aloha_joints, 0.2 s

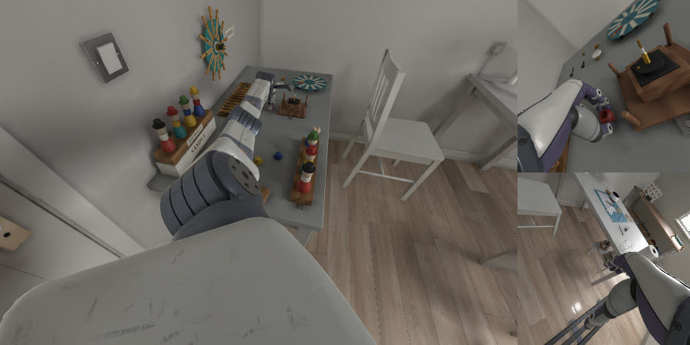R joints 110 4 -83 69 -108 90 -116, 622 66 1113, 0 0 -100, 100 0 0, 96, tips 15 -12 123, 21 106 124, 4 106 125, -13 107 122, -28 104 102. L joints 37 61 14 29 26 -46 9, 432 904 799, 7 14 -99, -47 -87 -16, 19, tips 15 -28 124, 24 -61 126, 7 -63 125, -10 -40 63, -21 -39 57. Torso joints 599. Base. Head 71 48. Camera 76 74 1308, 22 63 -75, 94 -33 0
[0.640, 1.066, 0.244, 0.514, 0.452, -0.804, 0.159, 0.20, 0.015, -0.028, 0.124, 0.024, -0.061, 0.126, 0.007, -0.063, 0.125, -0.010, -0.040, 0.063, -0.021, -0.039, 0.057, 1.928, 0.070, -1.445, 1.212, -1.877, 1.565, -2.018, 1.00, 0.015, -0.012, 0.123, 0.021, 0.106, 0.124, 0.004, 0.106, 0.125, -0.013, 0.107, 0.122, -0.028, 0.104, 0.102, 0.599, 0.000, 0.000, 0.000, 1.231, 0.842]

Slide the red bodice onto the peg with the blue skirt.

[0.627, 1.089, 0.279, 0.535, 0.555, -0.833, 0.003, 0.04, 0.017, -0.045, 0.119, 0.022, -0.052, 0.123, 0.006, -0.055, 0.122, -0.010, -0.040, 0.060, -0.020, -0.040, 0.055, 1.928, 0.070, -1.445, 1.213, -1.877, 1.565, -2.017, 1.00, 0.015, -0.012, 0.123, 0.021, 0.106, 0.124, 0.004, 0.106, 0.125, -0.013, 0.107, 0.122, -0.028, 0.104, 0.102, 0.599, 0.000, 0.000, 0.000, 1.231, 0.842]
